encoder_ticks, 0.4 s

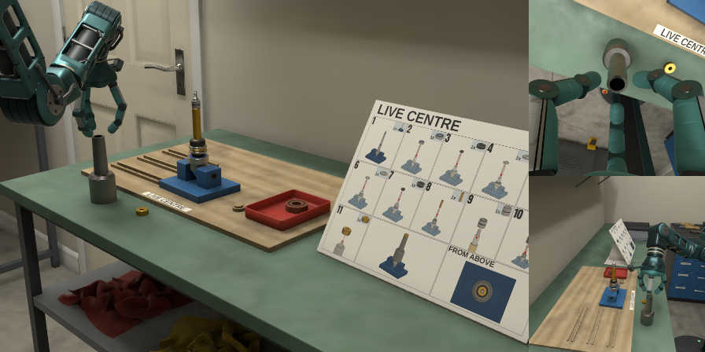R joints -19 21 100 31 -93 136, 478 196 169, 0 1 -100, -31 -95 -1, 42, tips 0 -29 152, 25 15 153, -25 14 152. Torso joints 829. Camera -484 -966 552, 76 56 -32, 59 -80 -1
1835,2283,3186,2404,988,3598,42,0,-29,152,25,15,153,-25,14,152,829

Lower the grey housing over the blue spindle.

1837,2260,3139,2405,1046,3561,42,0,-29,152,26,15,153,-25,15,152,829
